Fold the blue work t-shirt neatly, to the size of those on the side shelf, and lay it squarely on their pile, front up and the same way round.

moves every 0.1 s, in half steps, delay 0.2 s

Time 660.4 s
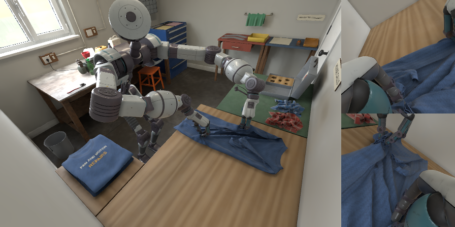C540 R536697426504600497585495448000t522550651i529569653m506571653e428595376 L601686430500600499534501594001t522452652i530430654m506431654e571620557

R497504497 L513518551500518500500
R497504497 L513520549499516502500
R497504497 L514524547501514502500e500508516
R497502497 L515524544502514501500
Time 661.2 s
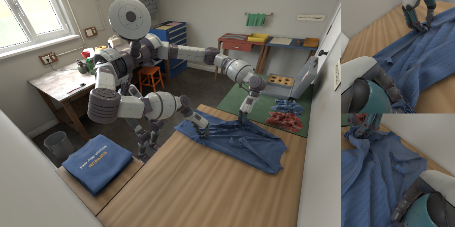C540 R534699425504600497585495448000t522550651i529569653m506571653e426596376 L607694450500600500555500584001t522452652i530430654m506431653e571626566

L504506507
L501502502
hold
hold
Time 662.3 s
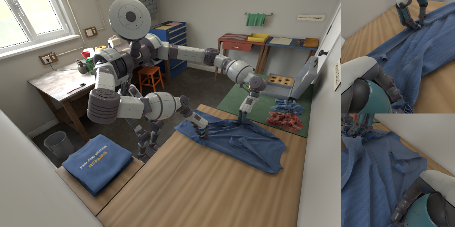C540 R534699425504600497585495448000t522550651i529569653m506571653e426596376 L609696454500600500557500582001t522452652i530430654m506431653e571627568

Rt499488502i500508501m500506501 L488490484
Ri500503501m500502501 L488488482
Rt500490501i500505500m500505500 L487488480
R500498500i500502500m500502500 L487488480e501490490
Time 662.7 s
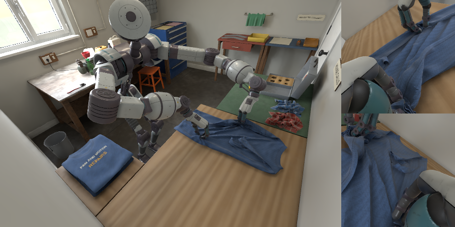C540 R534699425504600497585495448017t521540653i529577654m506577654e426596376 L607694451500600500557500582001t522452652i530430654m506431653e571627567

R500494500t500490501i500504500m500504500 L485492479e501490488
R499490498t500488500i500507500m500507500 L485494479e501492488
R497484495t500487500i500510500m500510500 L485494479
R494478490501500502500t500494500i500509500m500509500 L488496478
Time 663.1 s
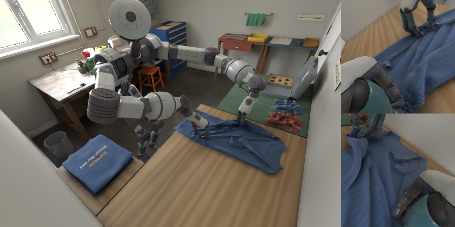C540 R534698425504600497585495448030t521530653i529581654m506581654e426596376 L604692447500600500557500582001t522452652i530430654m506431653e571625564

R495466482503500505500t501500500 L486498477
R492458475503500505500t500503500e473466494 L484500477
R489448466503500505500e464458496 L486502477e496500491
R485444456503496505500e455458496 L488504478
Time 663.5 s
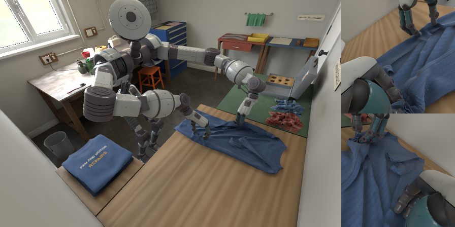C540 R533693422502600498585497447048t521523653i530591654m506591654e423593375 L601692442500600500557500582001t522452652i530430654m506431653e571625561

R484446448503492505500e442466492 L487508480
R483452441501490502500e434472490 L485508479
R483460435502486501500e432480491 L485512479
R484462433500484500500e435480494 L489510480
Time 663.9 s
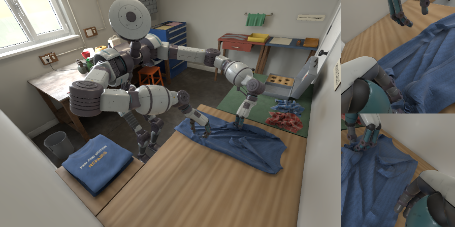C540 R529682413499600500587501451047t521524653i530591654m506591654e413585374 L598693438500600500557500582001t522452652i530430654m506431653e571625558

R484470439500486500500 L490514485
R488474447499490498500 L492508485
R492482460501492498500 L493506488
R495488472500494500500 L494506492
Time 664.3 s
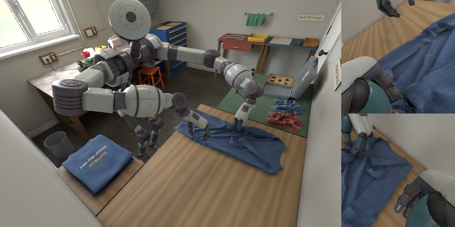C540 R526675400499600500591501460047t521524653i530591654m506591654e400582373 L596695434500600500557500582001t522452652i530430654m506431653e570626555

R498494485
R499498496
R500500500 L500502500
hold
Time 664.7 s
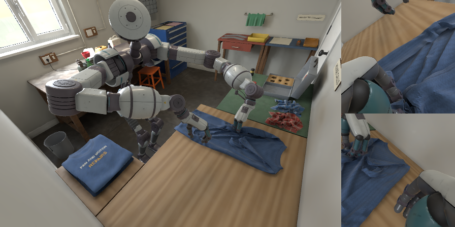C540 R525672395500600500593500463047t521524653i530591654m506591654e395582372 L595696433500600500557500582001t522452652i530430654m506431653e570627553

L501502498
L503504497
L505506495
L507504496t500495499i500504498m499500500
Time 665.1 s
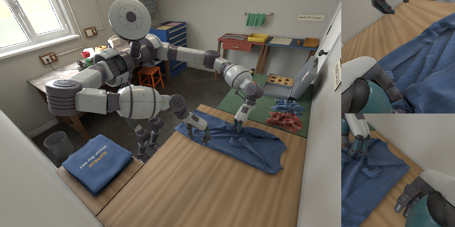C540 R525672395500600500593500463047t521524653i530591654m506591654e395582372 L595696432500600500557500582001t522452652i530430654m506431653e570627553

Lt500501500i500500499m500498500
L502500499t499508501i500494500m500493501
L501500498t499513501i500490501m500490501
Lt499515501i500488501m500490501
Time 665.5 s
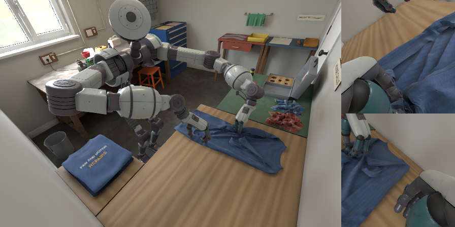C540 R525672395500600500593500463047t521524653i530591654m506591654e395582372 L596696432500600500557500582003t522453652i530429654m506429654e569627552

Lt500512500i500493500m500494500
Lt500505500m500498500
Lt500499500
L500496500t500501500i499495500m500497500
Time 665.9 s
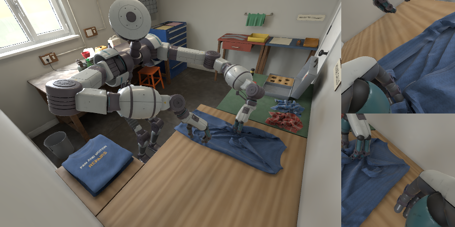C540 R525672395500600500593500463047t521524653i530591654m506591654e395582372 L596696432500600500557500582029t521468653i530419654m506419654e569627552

L500492500t501500500
L502484499t500504500i500492500m500494500
L505478497t500504500i500496500
L507476498500498500500
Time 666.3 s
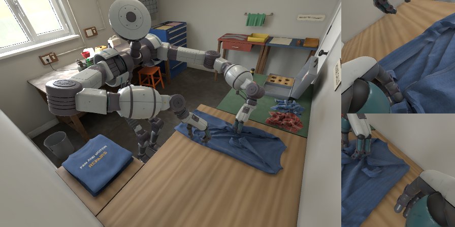C540 R525672395500600500593500463047t521524653i530591654m506591654e395582372 L596695432500600500557500582033t521469653i529414654m506416654e569627552

L511476497500494500500i500501500
L519474497500492500500
L528466497500490500500e504474495
L537460496500488500500
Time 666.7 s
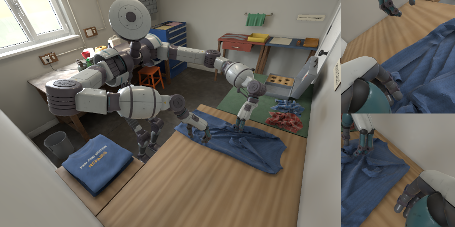C540 R525672395500600500593500463047t521524653i530591654m506591654e395582372 L598690431500600500555500584040t521472653i529411654m506412655e570625552

L545456494500486500500
L549462495500484500500
L553468496500482500500
L559476498500482500500
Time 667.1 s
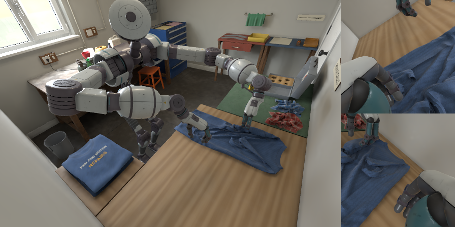C540 R525672395500600500593500463047t521524653i530591654m506591654e395581372 L606682430500600500547500588040t521472653i530412654m506412655e570620550

L563484499501480498500
L565492498501480498500
L565498498501480498500e492490469
L561502498501482498500e490492468
